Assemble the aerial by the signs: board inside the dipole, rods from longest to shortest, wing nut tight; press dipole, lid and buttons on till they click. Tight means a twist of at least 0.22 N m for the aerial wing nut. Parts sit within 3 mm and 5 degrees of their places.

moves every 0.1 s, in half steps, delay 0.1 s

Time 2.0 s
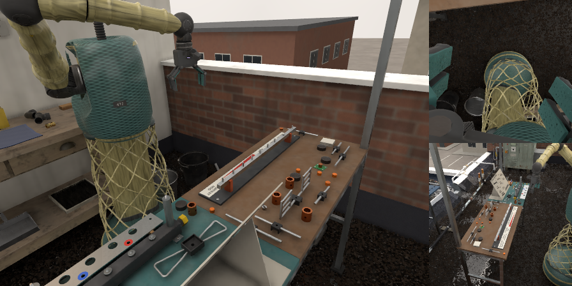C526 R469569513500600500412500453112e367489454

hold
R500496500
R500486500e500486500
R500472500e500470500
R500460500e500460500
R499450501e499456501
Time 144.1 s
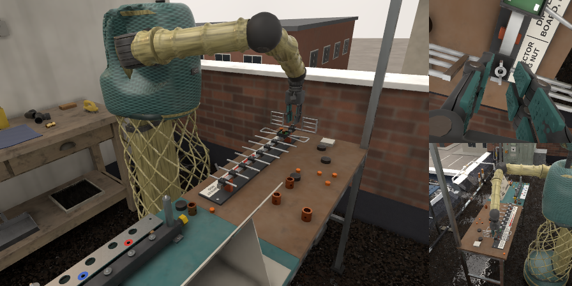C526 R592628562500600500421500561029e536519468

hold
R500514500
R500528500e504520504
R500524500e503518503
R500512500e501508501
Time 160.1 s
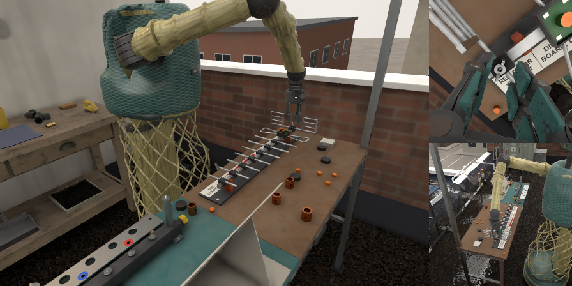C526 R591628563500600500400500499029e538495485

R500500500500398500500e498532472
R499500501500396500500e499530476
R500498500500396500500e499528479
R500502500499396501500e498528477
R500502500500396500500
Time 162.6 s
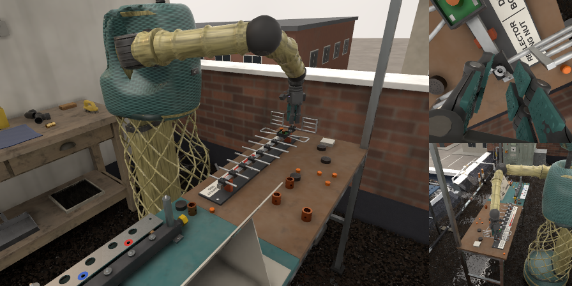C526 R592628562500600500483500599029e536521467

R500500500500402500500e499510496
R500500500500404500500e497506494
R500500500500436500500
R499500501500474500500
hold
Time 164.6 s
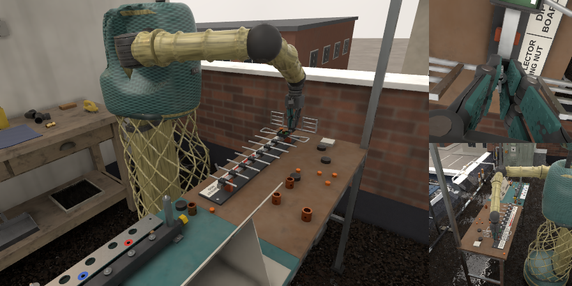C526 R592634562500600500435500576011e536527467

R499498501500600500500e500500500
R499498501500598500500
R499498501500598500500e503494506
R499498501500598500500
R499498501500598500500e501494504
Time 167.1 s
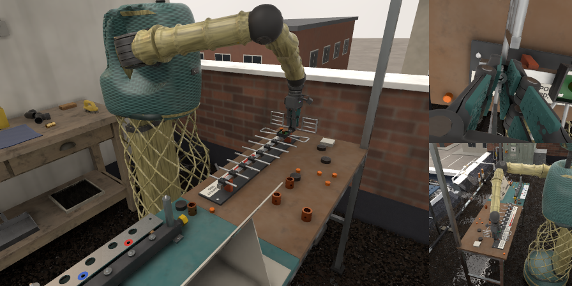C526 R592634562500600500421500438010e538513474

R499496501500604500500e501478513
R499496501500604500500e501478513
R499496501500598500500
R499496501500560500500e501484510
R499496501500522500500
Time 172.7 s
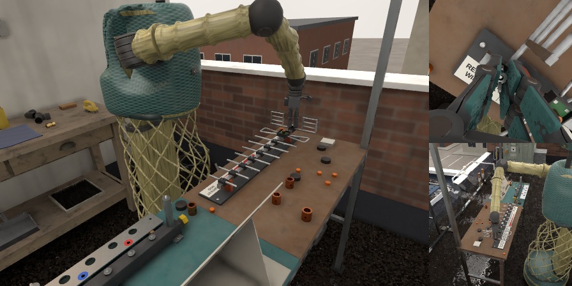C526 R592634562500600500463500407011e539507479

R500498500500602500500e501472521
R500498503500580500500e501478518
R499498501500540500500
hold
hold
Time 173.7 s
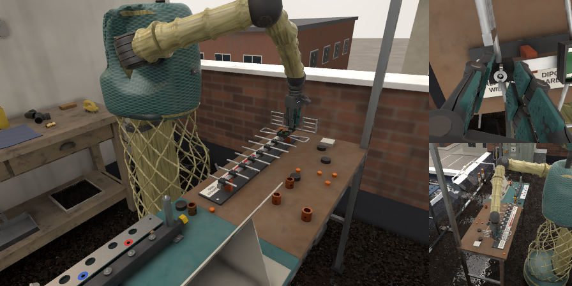C526 R592634562500600500409500458028e539501484

R501474499
R504450499500498500537e488472487
R521430494500492500500e485472481
R544422483500486500500e487478480
R566428477500482500500e492490486
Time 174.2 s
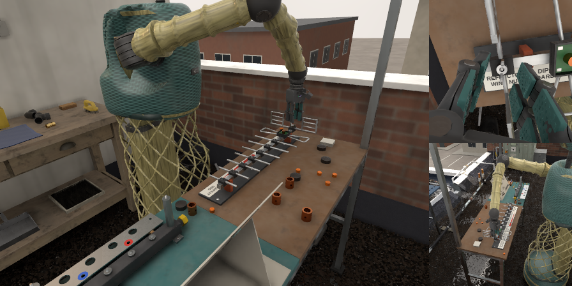C526 R594624562500600500410500456049e537497481

R577444472500478500500e498508489
R586460469500476500500e506526495
R592478467500476500500e513536505
R590510468499478499500e519552515
R585540471499478499500e522566521
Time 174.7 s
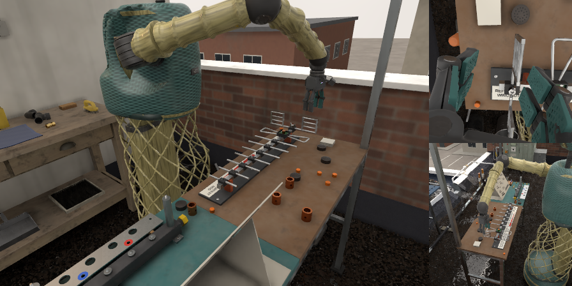C526 R615610554499600500421500438065e537500479

R567568476499476499500e523578522
R549586482499476499500e519580521
R532598490500476497500e516578520
R519596494500480497500e513570520
R507584499499486499500e507562513
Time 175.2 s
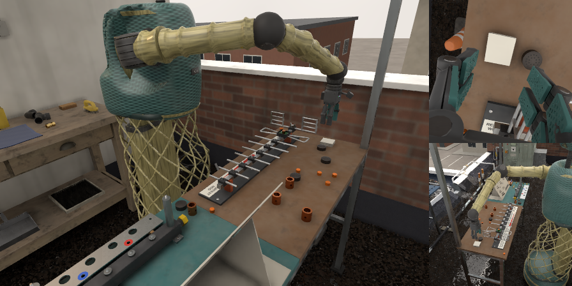C526 R632628548499600500437500422065e543521485

R501564501499492499500e507542510
R500534500e501522504
Re503506500
hold
hold
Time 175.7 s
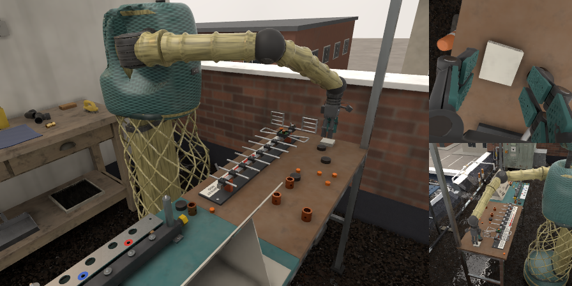C526 R633642548500600500442500418065e544531487

R501530501
R501560501
R501558501
R500536500
R499516499
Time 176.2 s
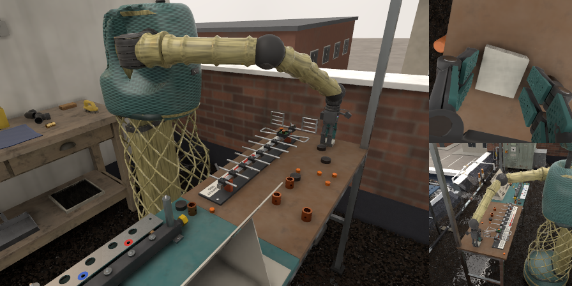C526 R634651548500600500442500418065e544537490

Re497512494
hold
hold
hold
R499498501500500500479
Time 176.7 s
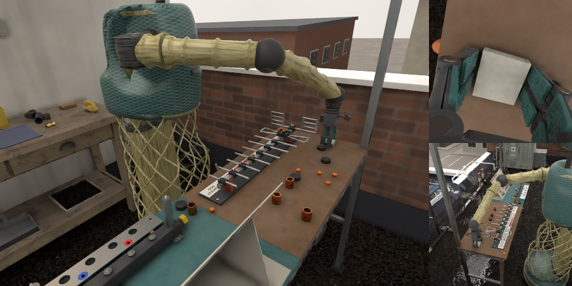C526 R634653548500600500442500418065e544539490

hold
hold
hold
R500486500
R500462500
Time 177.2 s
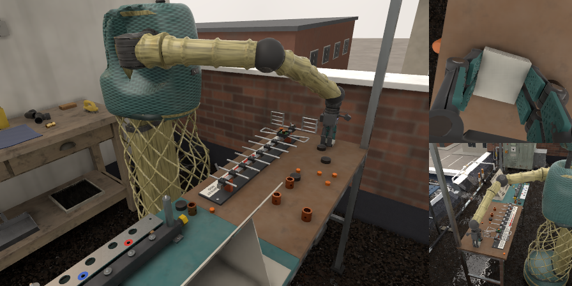C526 R633653548500600500442500418054e544539490

R500432500
R499410501e495440483
R499396501e494436481
R500396500e491434484
R487402498e484432474
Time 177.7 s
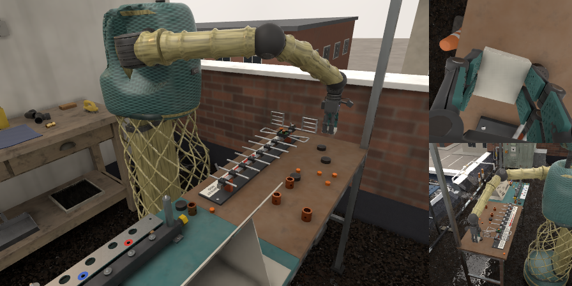C526 R633634548500600500442500418054e543525486

R461410496500502500500e477424461
R432434492e469424449
R410462488501504501500e465436442
R399490485e464450441
R396508485500504503500e465460445
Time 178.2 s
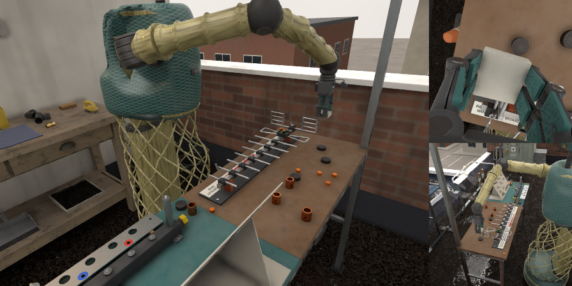C526 R620614546501600500441500419054e537505475

R396520488500504503500e469472452
R397526486500504503500e472474461
R401536488e476484465
R407544488501504501500e481492471
R423548490e489502480
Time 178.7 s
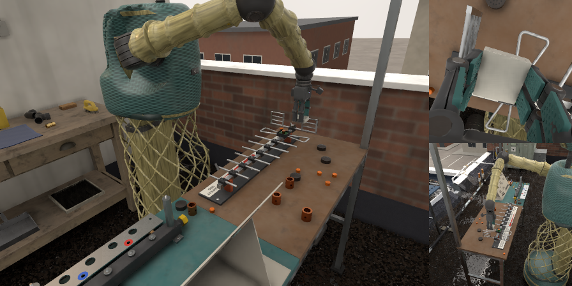C526 R592619542501600500438500421054e528496462

R447548492e496510487
R473534498e503514497
R490516498
hold
R499500501
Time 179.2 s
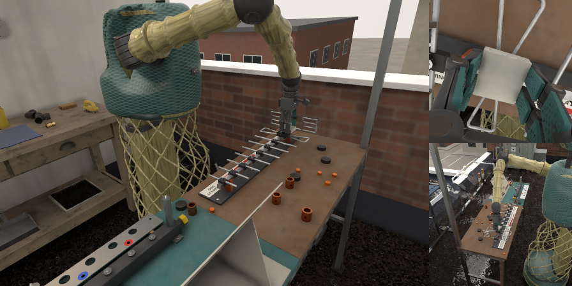C526 R580629540500600500437500422054e527498459

hold
R493502504506500500500
R480502508520500501500
R477506508524500502500
R489510502515500502500
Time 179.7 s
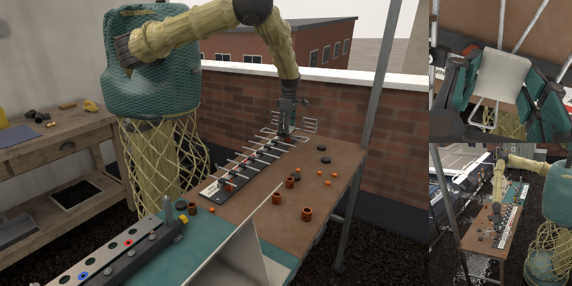C526 R578629541500600507437505422054e525499455

R499512501
R501508501503500500500
R498504504e499510496
R497500508e503506503
R498500510496500498500e511498517
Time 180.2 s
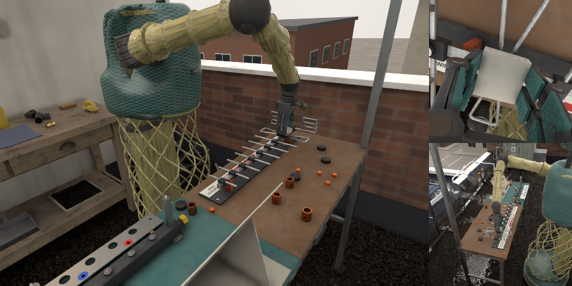C526 R576631542499599514437510423054e524504450

R500502508490500498500
R500504508486500499500
R500506508482500501500
R501510507484500501500
R500512503
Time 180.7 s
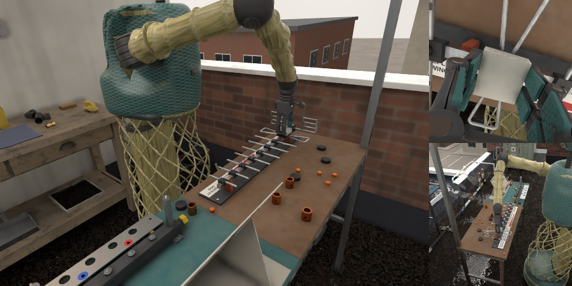C526 R576632543500600503437502422054e528500459

R500516500
R500528500
R499532501500498500500e508524503
R500532503
R500522503
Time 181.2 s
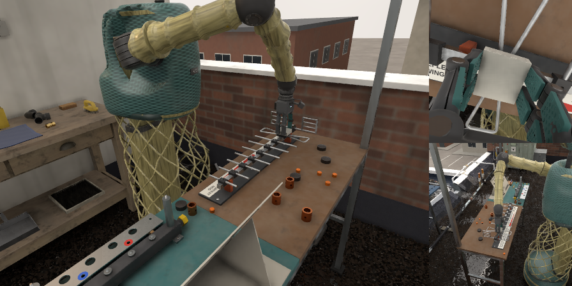C526 R576633543500600500437500422054e529499462

R500506503
R500498503
R500496503
R499496501
hold
hold
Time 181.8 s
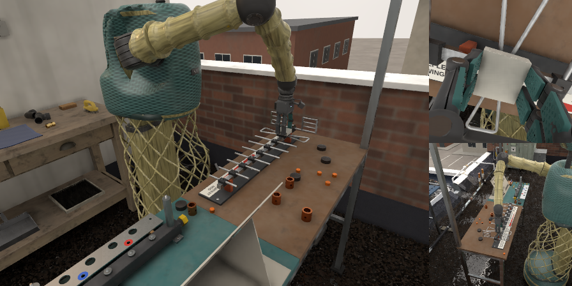C526 R576633543500600500437500422054e529499462

R499496501500500500510
R499496501500500500509
hold
hold
R501486499e495498491
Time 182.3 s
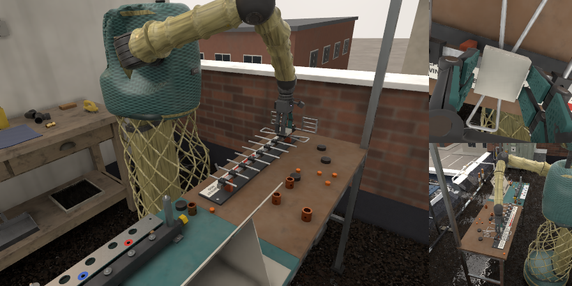C526 R576632543500600500437500422063e529498462

R501460501e486482485
R502436514500500500466
R506422538
R513430564e507464537
R519450588e522486553
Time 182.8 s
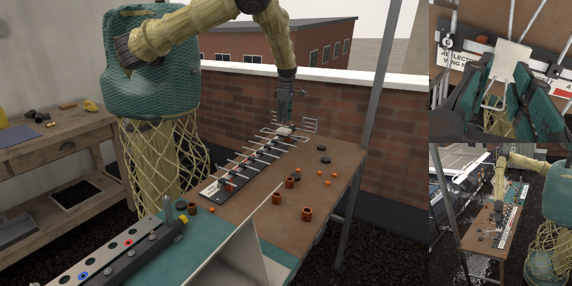C526 R577618548500600500437500422029e527491463

R520476598e534500569
R522494603e539510581
R520510604e541524582
R519526603e539532584
R519542597e538540585
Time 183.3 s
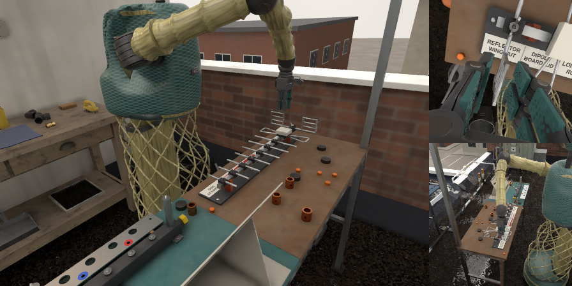C526 R582614576499600499437499422029e536492482

R517558586e535550579
R513574573501498499500e531558572
R511588556e526564560
R507586537e521576538
R505572517e514582503
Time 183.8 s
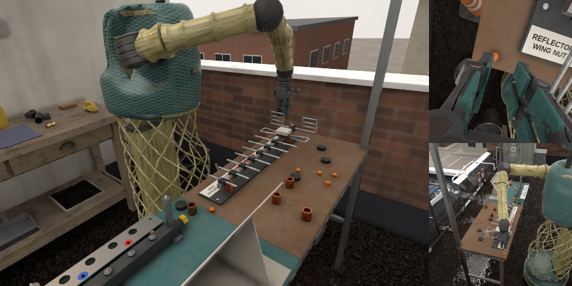C526 R585633596499600500438499422029e545506504

R501548504e507560493
R499522499e503526497
hold
R499500499
hold
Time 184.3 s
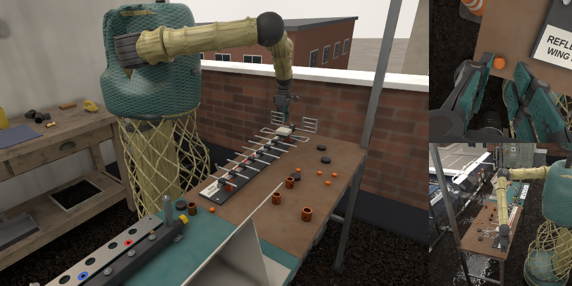C526 R586642598500600500438500422029e547519504

hold
hold
R501498499
hold
hold
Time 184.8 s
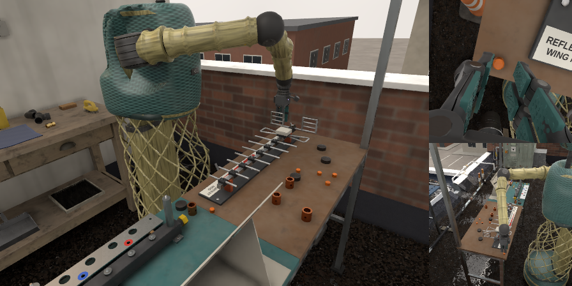C526 R586642597500600500438500422029e546518504

hold
R501516501
R501532504e503540497
R501540504e502560487
R501538499e502548493
